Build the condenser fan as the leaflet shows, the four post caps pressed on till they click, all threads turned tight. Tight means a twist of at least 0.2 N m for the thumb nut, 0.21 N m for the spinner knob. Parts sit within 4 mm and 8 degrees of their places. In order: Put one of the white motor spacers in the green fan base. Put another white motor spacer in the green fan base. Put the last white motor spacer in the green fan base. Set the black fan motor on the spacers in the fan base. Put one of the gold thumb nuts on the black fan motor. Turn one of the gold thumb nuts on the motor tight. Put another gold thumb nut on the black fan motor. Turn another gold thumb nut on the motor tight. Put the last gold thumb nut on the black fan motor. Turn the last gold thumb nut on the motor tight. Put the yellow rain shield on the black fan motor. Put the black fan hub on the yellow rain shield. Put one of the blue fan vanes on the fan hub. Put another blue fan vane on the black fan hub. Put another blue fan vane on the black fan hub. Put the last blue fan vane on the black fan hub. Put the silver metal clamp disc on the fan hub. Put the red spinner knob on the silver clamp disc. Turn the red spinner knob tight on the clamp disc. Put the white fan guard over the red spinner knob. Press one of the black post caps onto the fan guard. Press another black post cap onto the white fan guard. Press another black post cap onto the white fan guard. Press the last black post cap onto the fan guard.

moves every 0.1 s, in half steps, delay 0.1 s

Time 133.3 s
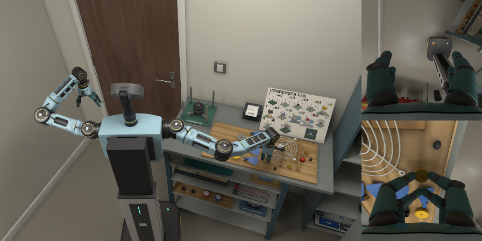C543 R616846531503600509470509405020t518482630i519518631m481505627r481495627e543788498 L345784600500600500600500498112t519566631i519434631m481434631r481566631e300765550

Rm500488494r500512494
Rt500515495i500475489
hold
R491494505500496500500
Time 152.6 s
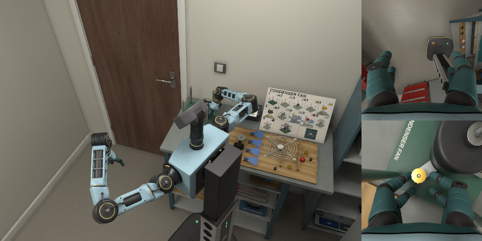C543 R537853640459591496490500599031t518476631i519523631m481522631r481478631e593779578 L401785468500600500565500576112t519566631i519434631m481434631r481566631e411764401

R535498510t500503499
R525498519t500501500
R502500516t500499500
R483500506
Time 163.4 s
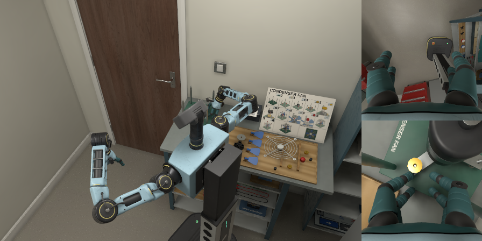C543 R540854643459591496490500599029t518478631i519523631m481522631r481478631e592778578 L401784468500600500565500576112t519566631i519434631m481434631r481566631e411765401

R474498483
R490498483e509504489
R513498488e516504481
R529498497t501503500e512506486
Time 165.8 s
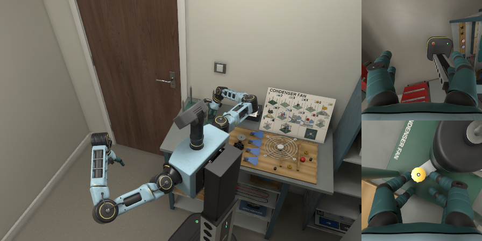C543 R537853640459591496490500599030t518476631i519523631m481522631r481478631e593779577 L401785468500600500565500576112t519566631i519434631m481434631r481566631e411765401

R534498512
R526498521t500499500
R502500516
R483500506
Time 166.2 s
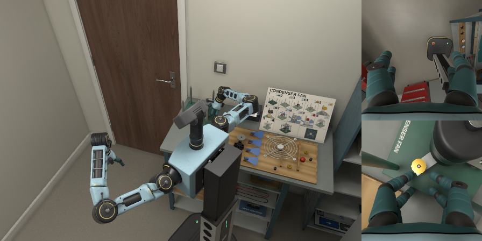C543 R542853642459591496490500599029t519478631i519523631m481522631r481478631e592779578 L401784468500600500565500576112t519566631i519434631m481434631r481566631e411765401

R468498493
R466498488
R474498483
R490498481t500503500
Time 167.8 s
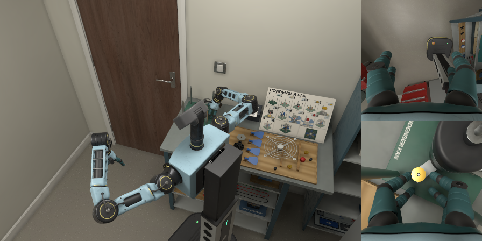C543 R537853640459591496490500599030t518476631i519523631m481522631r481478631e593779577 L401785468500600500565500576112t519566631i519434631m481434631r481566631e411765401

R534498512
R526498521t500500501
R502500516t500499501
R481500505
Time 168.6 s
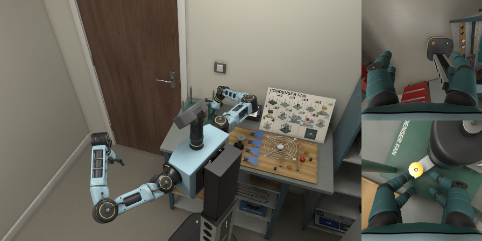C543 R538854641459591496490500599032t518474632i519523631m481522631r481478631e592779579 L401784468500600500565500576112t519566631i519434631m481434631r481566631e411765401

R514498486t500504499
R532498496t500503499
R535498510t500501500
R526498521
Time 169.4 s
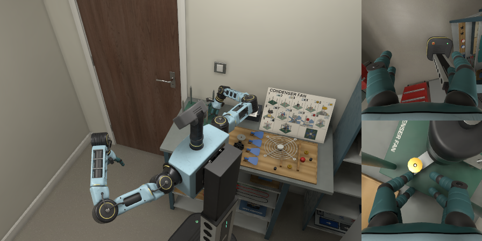C543 R540854643459591496490500599029t518478631i519523631m481522631r481478631e592779578 L401785468500600500565500576112t519566631i519434631m481434631r481566631e411765401

R474498483t501500500
R490498481
R514500486t501503499
R531498493t500503500e513506484
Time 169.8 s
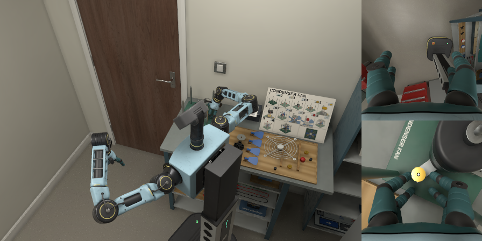C543 R537853640459591496490500599031t519476631i519523631m481522631r481478631e593778577 L401785468500600500565500576112t519566631i519434631m481434631r481566631e411765401

R531498498
Rt500501500
Rt500499500
Rt500499500
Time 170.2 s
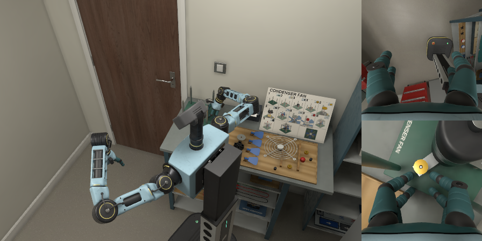C543 R541853640459591496490500600028t519478631i519523631m481522631r481478631e594779576 L401784468500600500565500576112t519566631i519434631m481434631r481566631e411765401

hold
hold
R506498511e489488511 Le502492496
R507498520
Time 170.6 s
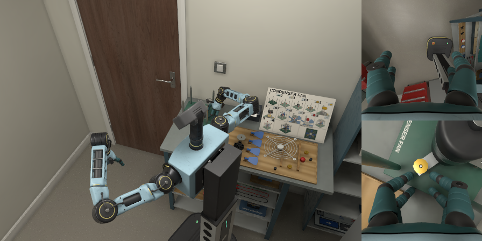C543 R541853640459591496490500600029t519477631i519523631m481522631r481478631e594779576 L401785468500600500565500576112t519566631i519434631m481434631r481566631e411765401

R497498518
R481500505
R470500494
R466498488
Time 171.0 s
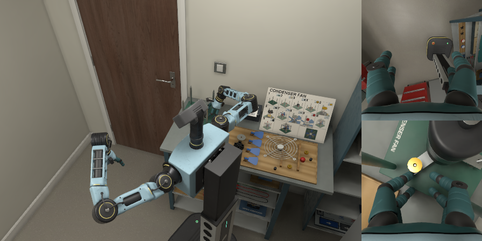C543 R540854643459591496490500600029t518477631i519523631m481522631r481478631e592778579 L401785468500600500565500576112t519566631i519434631m481434631r481566631e411764401

R474498483
R490498481
R514498486t501504499
R532498496
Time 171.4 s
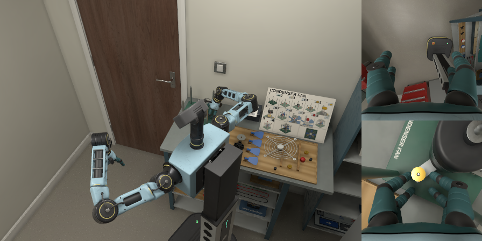C543 R537854640459591496490500599031t518476631i519523631m481522631r481478631e593778578 L401785468500600500565500576112t519566631i519434631m481434631r481566631e411764401

R535498510
R524498521t499500500
R502498516t500499500
R483498506
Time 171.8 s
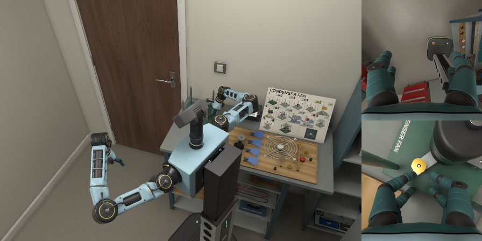C543 R542853642459591496490500599028t519478631i519523631m481522631r481478631e592778578 L401784468500600500565500576112t519566631i519434631m481434631r481566631e411764401

R470498494
R466498488
R474498483
R490498481
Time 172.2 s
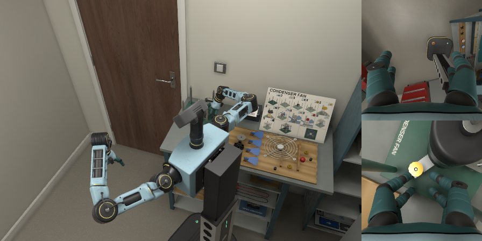C543 R538853641459591495490500599032t519475631i519523631m481522631r481478631e592777579 L401784468500600500565500576112t519566631i519434631m481434631r481566631e411764401

R514500486t500504500
R532500496
R535498510
R526498521t500499500
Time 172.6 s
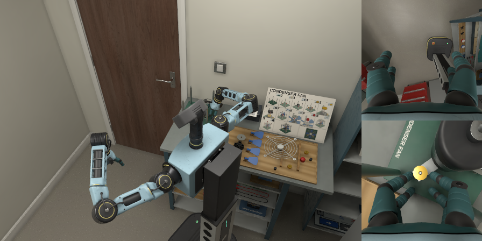C543 R540853640459591496490500600028t519478631i519523631m481522631r481478631e593777577 L401785468500600500565500576112t519566631i519434631m481434631r481566631e411764401

R504498517t500499500
R483500506
R468500493
R466498488
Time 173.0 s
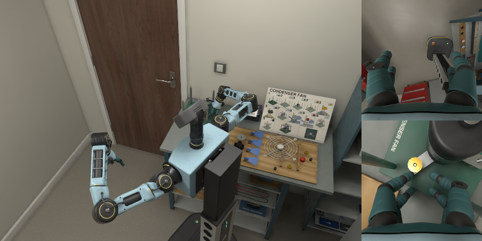C543 R541854643459591495490500599029t519477631i519523631m481522631r481478631e592777579 L401785468500600500565500576112t519566631i519434631m481434631r481566631e411764401

R474496483
R490498481
R513498488t501503500
R532498496t500503500
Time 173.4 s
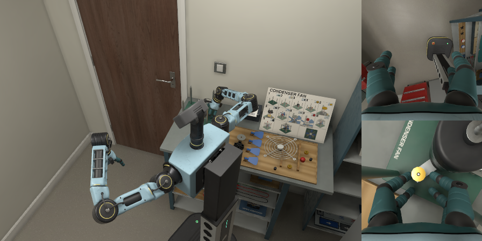C543 R537853640459591496490500599030t518476631i519523631m481522631r481478631e592777578 L401785468500600500565500576112t519566631i519434631m481434631r481566631e411764401

R535498510
R527498519t499500500
R502500516t500499500
R483500506
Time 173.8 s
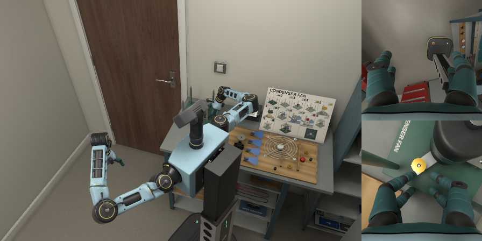C543 R542853642459591496490500599028t518478631i519523631m481522631r481478631e592777578 L401784468500600500565500576112t519566631i519434631m481434631r481566631e411764401

R467500495
R466498488
R476496484
R490498481t501503499
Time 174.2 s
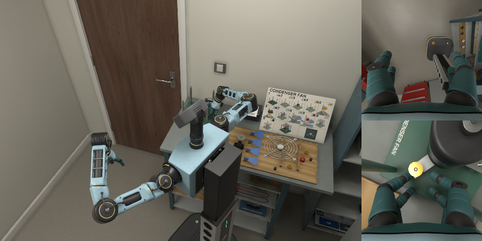C543 R538854641459591495490500599032t518475632i519523631m481522631r481478631e591777579 L401784468500600500565500576112t519566631i519434631m481434631r481566631e411764401

R514498486e513506484
R532498496t500503499
R535498510
R527498519t500500501
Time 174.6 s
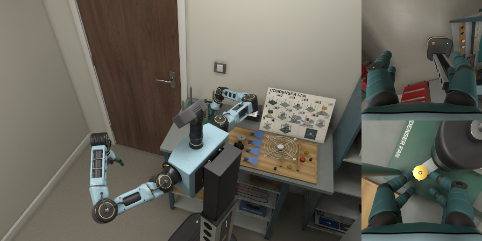C543 R540853640459591496490500599029t519478631i519523631m481522631r481478631e593778577 L401785468500600500565500576112t519566631i519434631m481434631r481566631e411764401

R502498516
R483500506t500499500
R467500495
R466498488
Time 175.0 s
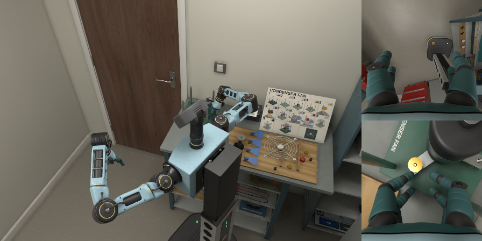C543 R541854643459591496490500600029t519477631i519523631m481522631r481478631e592778579 L401785468500600500565500576112t519566631i519434631m481434631r481566631e411764401

R474496483
R490498481
R514498486t501503500
R532498496t501503500
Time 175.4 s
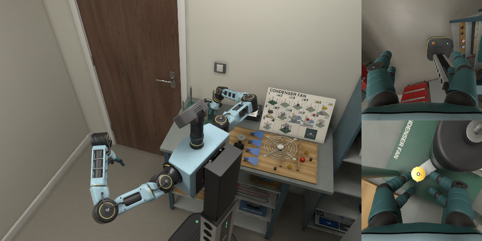C543 R537853640459591496490500599031t518476631i519523631m481522631r481478631e593778578 L401785468500600500565500576112t519566631i519434631m481434631r481566631e411764401

R535498510t500502500
R526498521t499500500
R504500517t500499500
R483500506
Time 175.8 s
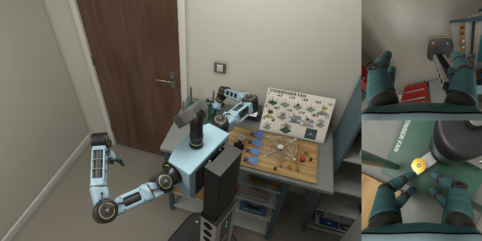C543 R542853642459591496490500599029t518478631i519523631m481522631r481478631e592778578 L401784468500600500565500576112t519566631i519434631m481434631r481566631e411764401

R468500493
R466498488
R474496483t500501500
R490498481
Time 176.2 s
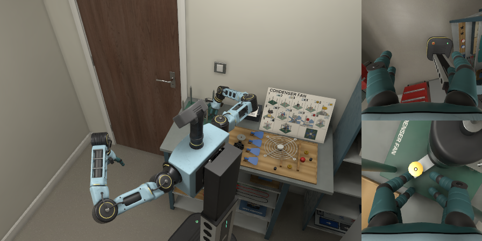C543 R538854641459591495490500599032t518475631i519523631m481522631r481478631e591777579 L401784468500600500565500576112t519566631i519434631m481434631r481566631e411764401

R514498486t500504500
R532498496
R535498510
R526498521t500499500
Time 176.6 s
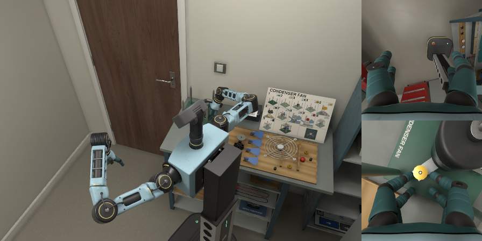C543 R540853640459591496490500600028t518478631i519523631m481522631r481478631e593777577 L401785468500600500565500576112t519566631i519434631m481434631r481566631e411764401

R504500517t500499500
R483500506
R468498493
R466498488
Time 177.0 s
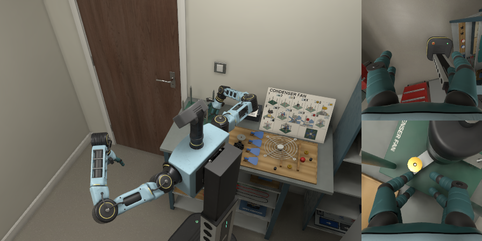C543 R541854643459591495490500599029t518477631i519523631m481522631r481478631e592777579 L401785468500600500565500576112t519566631i519434631m481434631r481566631e411764401

R476496484
R490498481
R514498486t501503499
R531498493t501503499
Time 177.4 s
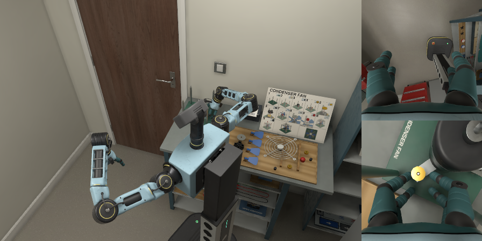C543 R538853640459591496490500599030t518476631i519523631m481522631r481478631e592777578 L401785468500600500565500576112t519566631i519434631m481434631r481566631e411764401

R529498497
R520498499t499500500
Rt500499500
hold
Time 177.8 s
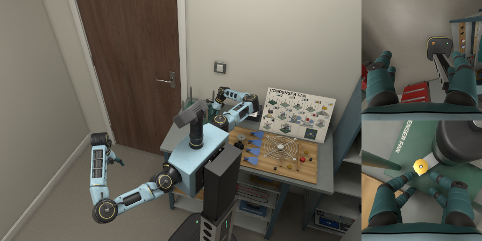C543 R542853640459591496490500599029t519478631i519523631m481522631r481478631e594777577 L401784468500600500565500576112t519566631i519434631m481434631r481566631e411764401

hold
hold
R505498509
R508498518
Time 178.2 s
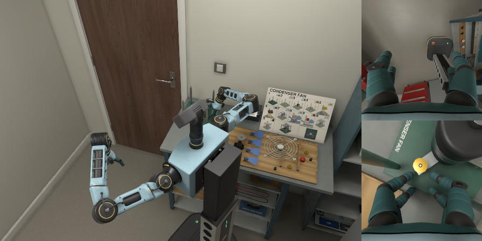C543 R542853640459591496490500600029t519477631i519523631m481522631r481478631e593777577 L401785468500600500565500576112t519566631i519434631m481434631r481566631e411764401

R496498516
R481500505
R469500496
R468498489
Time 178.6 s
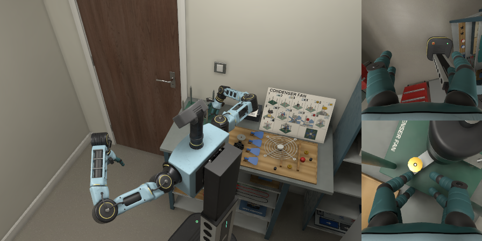C543 R541854643459591496490500600029t519477631i519523631m481522631r481478631e592777579 L401784468500600500565500576112t519566631i519434631m481434631r481566631e411764401

R476496484
R490498481t500503500e510504487
R514498486e515506485
R530500495t500503500
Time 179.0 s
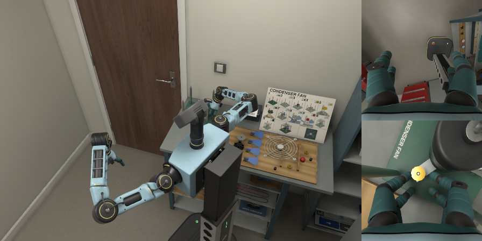C543 R538853640459591496490500599030t519476631i519523631m481522631r481478631e593777578 L401785468500600500565500576112t519566631i519434631m481434631r481566631e411764401

R535498510
R524498521t500500501
R504498517t500499500
R483500506
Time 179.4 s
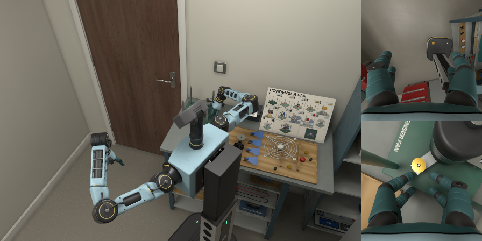C543 R542853642459591496490500599029t519478631i519523631m481522631r481478631e592778578 L401784468500600500565500576112t519566631i519434631m481434631r481566631e411764401

R470500494
R466498488
R475496481
R490498481
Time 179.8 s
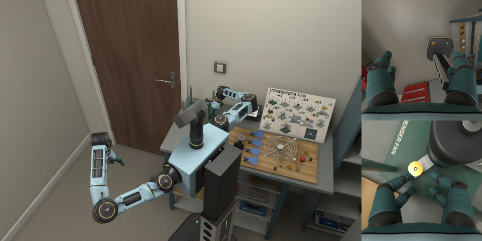C543 R539853642459591495490500599032t518475631i519523631m481522631r481478631e592778579 L401784468500600500565500576112t519566631i519434631m481434631r481566631e411764401

R514498486t501503500
R532500496t501503500
R535498510t500501500
R526498521
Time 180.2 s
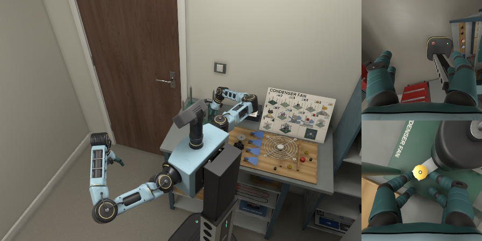C543 R540853640459591496490500600029t519478631i519523631m481522631r481478631e593777577 L401785468500600500565500576112t519566631i519434631m481434631r481566631e411764401

R504498517
R481500505
R468500493
R466498488
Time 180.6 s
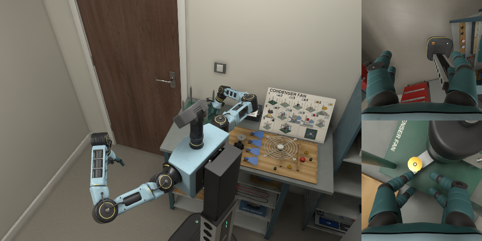C543 R541854643459591496490500600029t518478631i519523631m481522631r481478631e592777579 L401785468500600500565500576112t519566631i519434631m481434631r481566631e411764401

R476496484
R490498481
R513498488
R529498497t501503499
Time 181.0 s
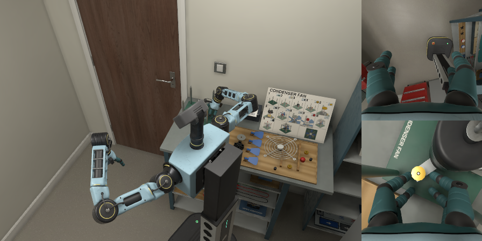C543 R538853640459591496490500599030t518476631i519523631m481522631r481478631e593777578 L401785468500600500565500576112t519566631i519434631m481434631r481566631e411764401

R535498510t500501500
R527498519
R504500517
R483500506
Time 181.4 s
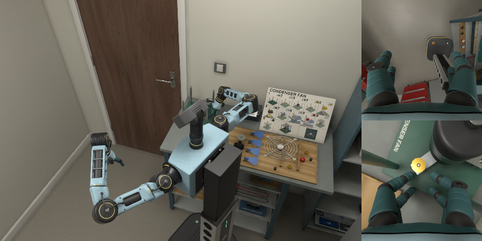C543 R542853642459591496490500599029t519478631i519523631m481522631r481478631e592777578 L401784468500600500565500576112t519566631i519434631m481434631r481566631e411764401

R468500493
R466498488
R477496482
R490498481
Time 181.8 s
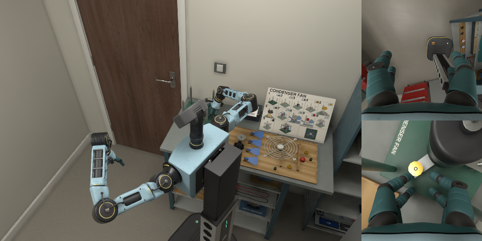C543 R539854641459591495490500599031t518475632i519523631m481522631r481478631e592777579 L401784468500600500565500576112t519566631i519434631m481434631r481566631e411764401

R512498487e514504482
R529498497t501502499
R535498510
R527498519
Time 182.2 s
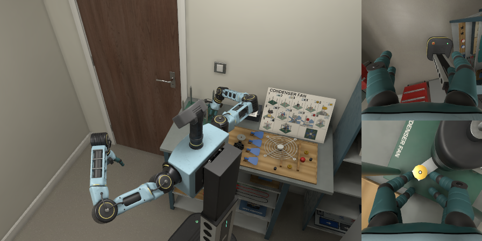C543 R540853640459591496490500599029t519478631i519523631m481522631r481478631e593778577 L401785468500600500565500576112t519566631i519434631m481434631r481566631e411764401

R504500517t500499500
R483500506
R467498495
R466498488
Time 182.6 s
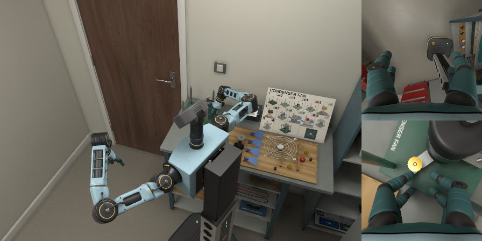C543 R541854643459591496490500600029t519477631i519523631m481522631r481478631e592778579 L401784468500600500565500576112t519566631i519434631m481434631r481566631e411764401

R477496482
R490498481t500503500
R514498486
R526498493t500503500
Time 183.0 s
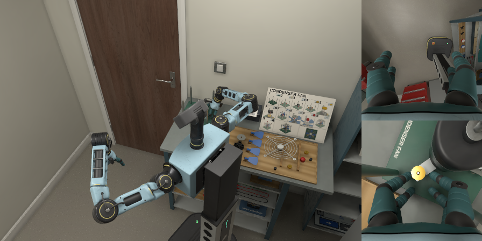C543 R538853640459591496490500599030t518476631i519523631m481522631r481478631e593778578 L401784468500600500565500576112t519566631i519434631m481434631r481566631e411764401

R517498496
R495498496
R485500494t500499500
hold
